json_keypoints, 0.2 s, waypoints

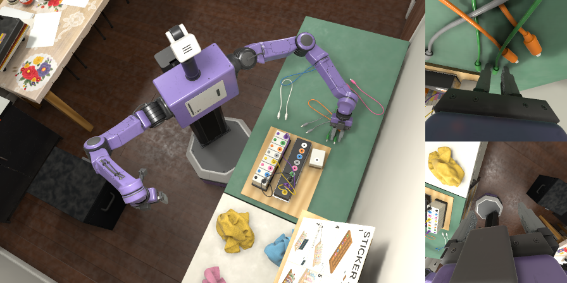R 441 -419 1209, 0 0 -100, -36 -93 0, 94. L 535 455 838, 35 -42 -83, 77 64 0, 25. Base. Camera 901 -167 2490, -39 6 -92, 51 84 -17
{"right": {"points": [441.2, -419.3, 1329.1, 461.7, -365.9, 1209.1, 420.7, -472.3, 1209.0]}, "left": {"points": [493.0, 506.2, 937.8, 552.7, 469.7, 837.7, 518.2, 440.9, 837.7]}, "base": [0.0, 0.0, 0.000]}

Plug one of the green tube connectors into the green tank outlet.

{"right": {"points": [440.9, -418.8, 1329.8, 461.9, -365.3, 1210.0, 420.9, -471.7, 1209.6]}, "left": {"points": [492.4, 505.4, 943.9, 543.1, 461.8, 843.8, 527.8, 448.9, 843.7]}}
